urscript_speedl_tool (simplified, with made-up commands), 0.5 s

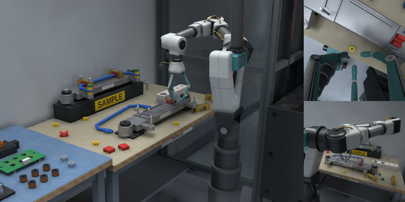R 127 689 2081, 0 100 0, 63 -1 78, 40, tips 0 -27 200, 23 13 199, -23 13 199. Base. Camera 1648, 0 32 95, 100 0 0

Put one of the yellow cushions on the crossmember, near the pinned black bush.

speedl(in_tool([-0.005, -0.004, 0.151, 0.00, 0.00, 0.00]), a=5)
rq_move(196)
set_thumb([0.000, 0.000, 0.000])
set_index([0.000, 0.000, 0.000])
set_middle([0.000, 0.000, 0.000])
set_base([0.000, 0.000, 0.000])
